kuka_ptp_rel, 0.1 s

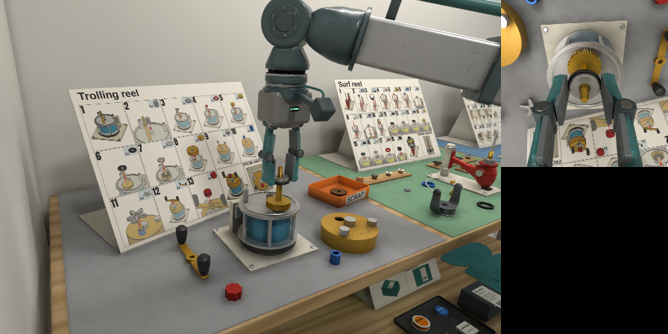R joints 47 101 138 138 0 -101 43, 537 -531 150, 0 0 -100, 100 -1 0, 32. Torso joints 566. Base. Camera 846 -104 336, -48 -82 -32, -87 50 3

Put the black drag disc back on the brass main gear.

PTP_REL {A1 0.00, A2 -0.20, A3 -0.2, A4 -0.3, A5 0.00, A6 0.20, A7 0.00}
GRIP(22.8)
